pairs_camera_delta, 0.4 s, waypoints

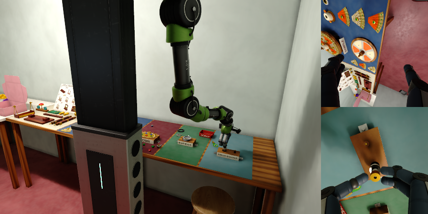R 401 235 1209, 0 96 28, -61 22 -76, 23, tips 0 -20 130, 12 20 130, -12 20 131. L -453 25 1291, -20 72 67, -41 56 -72, 126, tips 0 75 145, 12 -74 147, -12 -74 147. Base. Camera 1441, 0 -96 -29

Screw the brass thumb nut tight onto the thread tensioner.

R: position x=-2 y=+0 z=-1 rotation rx=-0.1 ry=-41.1 rz=-11.9 grip=+1 thumb thumb_x=+0 thumb_y=+0 thumb_z=+0 index index_x=+0 index_y=+0 index_z=+0 middle middle_x=+0 middle_y=+1 middle_z=-1 | L: position x=+0 y=+0 z=+0 | base forward=+0 left=+0 turn_left=+0.0
